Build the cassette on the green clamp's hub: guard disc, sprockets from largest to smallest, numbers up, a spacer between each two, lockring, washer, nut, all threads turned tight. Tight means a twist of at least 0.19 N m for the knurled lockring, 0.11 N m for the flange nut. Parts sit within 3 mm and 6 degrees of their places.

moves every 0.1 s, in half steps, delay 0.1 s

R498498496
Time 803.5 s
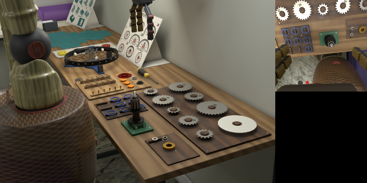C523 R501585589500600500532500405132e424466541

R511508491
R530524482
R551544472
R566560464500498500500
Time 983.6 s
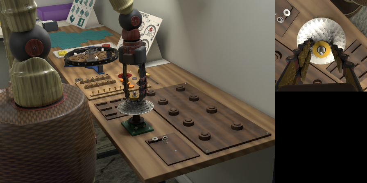C523 R490635572500600500405500531049e442477549

R500496498502386500500
R500498496500388500500
R500498496500388500500
R498498498500388502500
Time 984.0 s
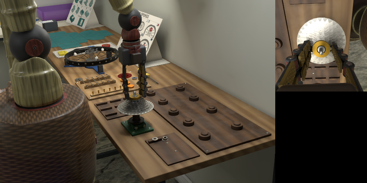C523 R490635572500600500413500451049e442477548

R498498498500388502500
R500496498502386500500
R500496498502386500500
R500496498500388500500
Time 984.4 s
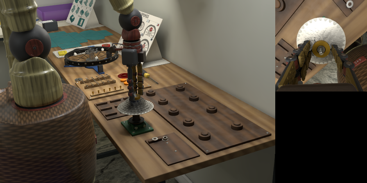C523 R490635572500600500476500403049e442477548

R498498498500388500500
R500498498502388500500
R500498498502388500500
R500496496500386500500
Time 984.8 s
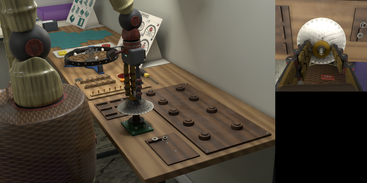C523 R490635572500600500563500422049e442477548

R498496496500386500500
R498498498500388500500
R498498498500388500500
R498498498502388500500
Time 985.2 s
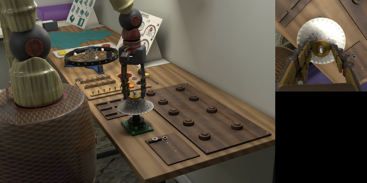C523 R490635572500600500600500493049e442477549

R500496498502388500500
R500496498500388500500
R498496498500386500500
R498498498502386500500
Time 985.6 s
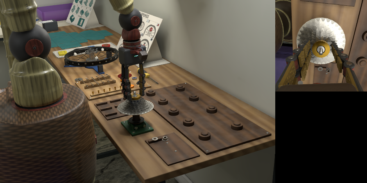C523 R490635572500600500580500560049e442477549

R498498496502388500460
R498498496500388500460
R498496496500394500460
R500496498500432500500
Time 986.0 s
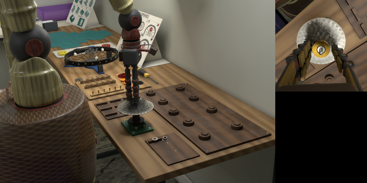C523 R490635572500600500500500600049e442477549

hold
hold
R498498498500500500460
R498498498502500500490
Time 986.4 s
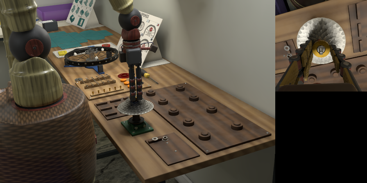C523 R490635572500600499480501598041e442477549

R498498498502500500490
R498498498500500500490
hold
hold
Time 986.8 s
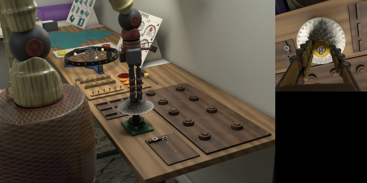C523 R490635572500600500480500598040e442477549

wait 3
R498498498500546500500
R498498498500592500500
R498498498500612500500
R498498498500612500500
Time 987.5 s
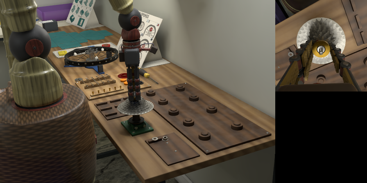C523 R490635572500600500522500598040e442477548

R498498498500614500500
R498498498500614500500
R498498498500614500500
R500498498500612500500
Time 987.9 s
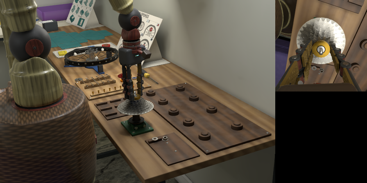C523 R490635572500600500586500551040e442477549

R500498498500612500500
R500498498500614500500
R500498498500614500500
R500498498500612500500
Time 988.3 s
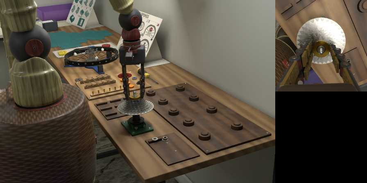C523 R490635572500600500596500471040e442477549

R500498498500612498500
R500498498500614498500
R500498498500614498500
R500498498500612500500
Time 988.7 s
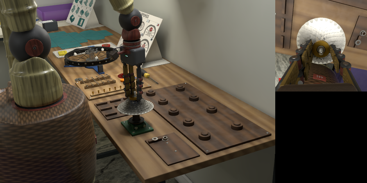C523 R490635572500600500553500416040e442477549

R500498498500612500500
R500498498500614498500
R500498498500614498500
R500498498500612500500
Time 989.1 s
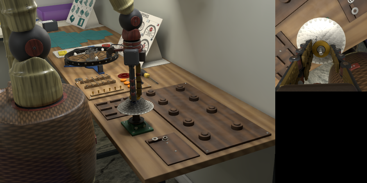C523 R490635572500600500465500406040e442477548

R500498498500612500500
R500498498500614500500
R500498498498614500500
R500498498500612500500
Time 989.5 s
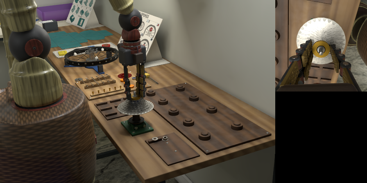C523 R490635572500600500407500462040e442477549

R500498498500612500500
R500498498500614498500
R500498498498614498500
R500498498500606500510
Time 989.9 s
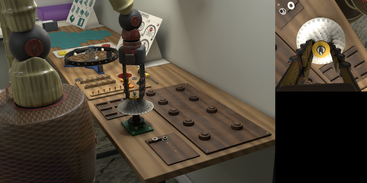C523 R490635572500600500405500532040e442477549

R500498498500566498509
R500498498500526498500
hold
hold
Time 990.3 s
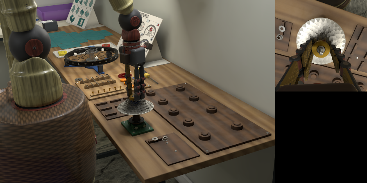C523 R490636572500600500433500574041e442477549

hold
R496496496500492500500
R498496496500454500500
R498496498500412500500
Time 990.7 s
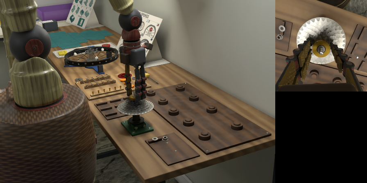C523 R490636572500600500432500573049e442477549

R500498498500390500500
R500498498500388500500
R500498496502388500500
R498496496502386500500
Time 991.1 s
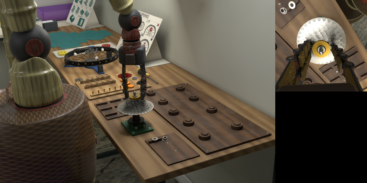C523 R490636572500600500401500511049e442477549

R498496496500386500500
R498498498500388500500
R500498498500388502500
R500498498500388502500
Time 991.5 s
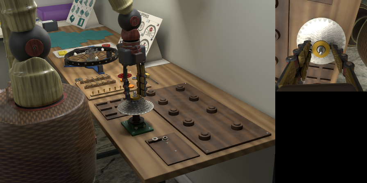C523 R490635572501600500424500435049e442477548

R500496498500388500500
R500496498502388500500
R498496498502386500500
R498498498500386500500
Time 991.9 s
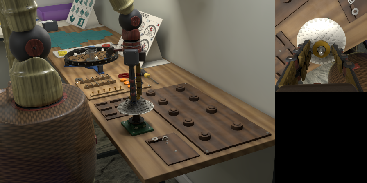C523 R490635572500600500496500400049e442477549

R500498498500388500500
R500498498500388500500
R500498498502388500500
R498498496502386500500
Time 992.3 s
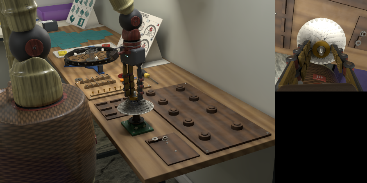C523 R490636572500600500570500429049e442477549

R498496496500386500500
R498496498500388500500
R500496498500388500500
R500498498502388500500
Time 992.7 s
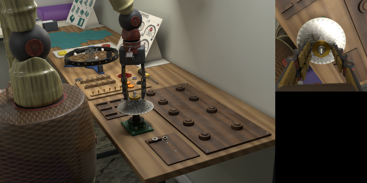C523 R490635572500600500599501513049e442477549

R500498498502388500500
R498498496500388500500
R498496496500386500500
R498496498502386500460
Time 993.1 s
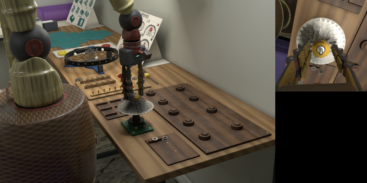C523 R490636572500600500566500575049e442477549

R498496498502388500460
R498498496500396500460
R500498496500432500500
R500498498
